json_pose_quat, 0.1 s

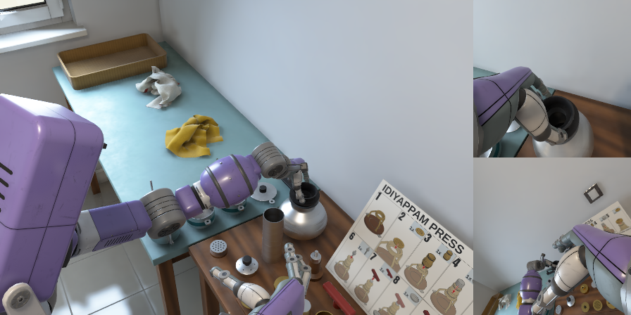R 423 -42 1314, -8 97 -23, 100 7 -5, 96, tips 15 -12 123, 21 106 124, 4 106 125, -13 107 122. L 729 405 978, 31 -19 -93, -55 -83 -2, 42, tips 15 -8 124, 15 -85 125, 6 -45 63, -10 -43 56. Camera 279 -441 1855, 22 75 -63, 96 -30 -1
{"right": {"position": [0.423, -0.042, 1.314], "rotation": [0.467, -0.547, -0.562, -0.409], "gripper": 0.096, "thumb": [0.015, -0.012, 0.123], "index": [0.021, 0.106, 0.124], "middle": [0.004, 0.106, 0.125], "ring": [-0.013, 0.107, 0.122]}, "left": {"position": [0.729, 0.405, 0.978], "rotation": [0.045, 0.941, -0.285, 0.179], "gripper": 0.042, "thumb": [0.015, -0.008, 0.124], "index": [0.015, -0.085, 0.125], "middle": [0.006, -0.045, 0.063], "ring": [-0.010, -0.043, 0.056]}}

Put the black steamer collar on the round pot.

{"right": {"position": [0.423, -0.043, 1.314]}, "left": {"position": [0.729, 0.405, 0.969], "gripper": 0.027, "thumb": [0.016, -0.024, 0.123], "index": [0.016, -0.070, 0.124]}}
